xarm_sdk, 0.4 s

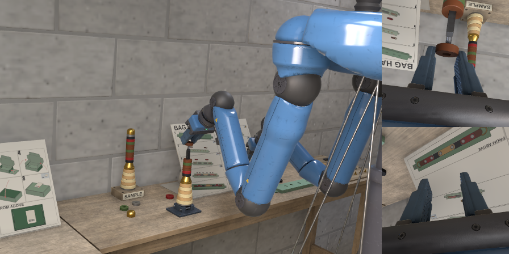R 558 -302 128, 51 -29 -81, 50 87 0, 43. L 555 85 264, 71 -13 -69, 18 98 0, 30. Base. Camera -514 1198 622, 68 -71 -20, -71 -70 8
right.set_servo_cartesian([557.8, -302.0, 127.8, 179.7, 36.0, 149.7])
right.set_gripper_position(388)
left.set_servo_cartesian([555.2, 85.1, 263.6, 179.8, 46.0, 169.3])
left.set_gripper_position(269)
base.move(0.0, 0.0, 0.0)

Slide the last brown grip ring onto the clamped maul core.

right.set_servo_cartesian([557.7, -301.9, 127.8, 179.7, 36.0, 149.7])
left.set_servo_cartesian([554.7, 85.5, 223.5, 179.8, 46.0, 169.3])
left.set_gripper_position(224)
base.move(0.0, 0.1, 0.0)
